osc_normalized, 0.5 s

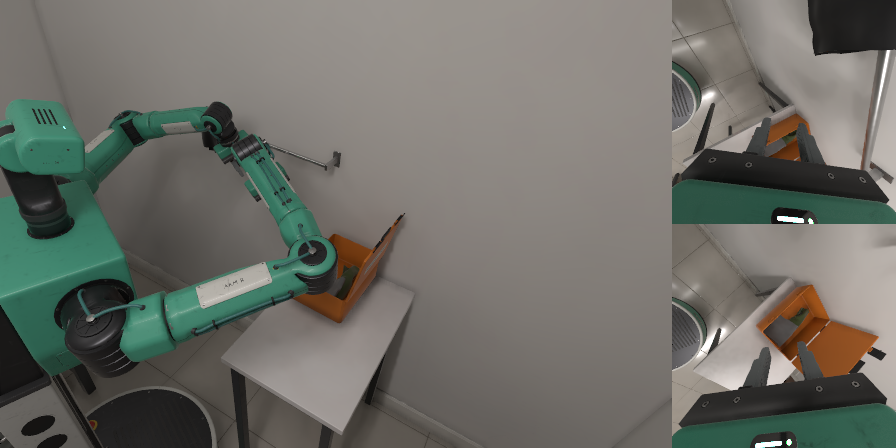R 594 -7 385, 43 -5 -90, 90 -9 43, 40. L 611 227 378, 41 -5 -91, 90 -10 41, 39. Base. Camera 77 -813 1063, 54 58 -61, 78 -62 10

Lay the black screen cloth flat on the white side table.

[0.000, 0.002, 0.000, 0.000, 0.000, 0.000, 0.27, 0.000, 0.002, 0.000, 0.000, 0.000, 0.000, 0.30, 0.001, 0.000, 0.463]
